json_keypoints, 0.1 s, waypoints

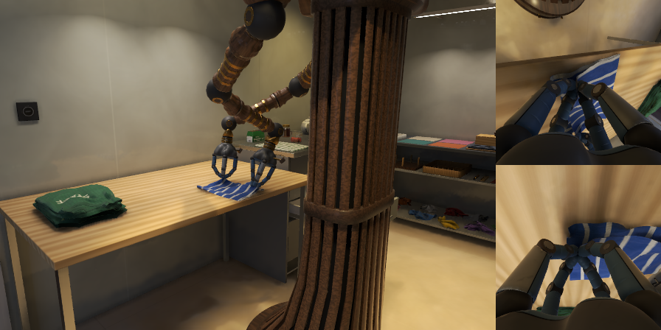R 682 -113 845, -1 18 -98, -71 69 14, 1, tips 0 -13 174, 12 1 173, 0 8 171, -8 -3 171. L 459 -128 848, 5 46 -89, -71 64 29, 0, tips 0 7 180, 14 -5 181, 2 -11 183, -11 1 184. Base. Camera -670 1101 1319, 68 -70 -22, -72 -69 0
{"right": {"points": [683.3, -135.3, 962.7, 689.4, -120.7, 843.2, 674.7, -106.3, 846.1], "thumb": [0.0, -12.9, 173.9], "index": [11.7, 0.6, 172.5], "middle": [0.3, 7.6, 170.8], "ring": [-8.3, -2.5, 171.0]}, "left": {"points": [452.3, -183.4, 954.0, 451.5, -121.7, 850.6, 465.8, -134.4, 844.8], "thumb": [0.0, 6.9, 180.2], "index": [13.6, -4.9, 181.0], "middle": [2.3, -11.3, 182.8], "ring": [-10.9, 0.9, 184.0]}, "base": [0.0, 0.0, 0.000]}

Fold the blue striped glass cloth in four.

{"right": {"points": [680.6, -131.7, 954.5, 687.3, -125.4, 834.4, 673.1, -111.4, 836.0], "thumb": [0.0, 8.2, 158.6], "index": [-18.6, 0.2, 149.2], "middle": [0.2, -19.1, 149.6], "ring": [18.6, -0.4, 149.7]}, "left": {"points": [453.3, -194.3, 943.1, 450.7, -130.3, 841.2, 464.9, -142.9, 834.9], "thumb": [0.0, -28.6, 152.2], "index": [-37.7, 0.2, 137.6], "middle": [0.0, 41.5, 136.9], "ring": [48.2, 0.4, 137.4]}, "base": [-0.2, -0.2, 0.000]}
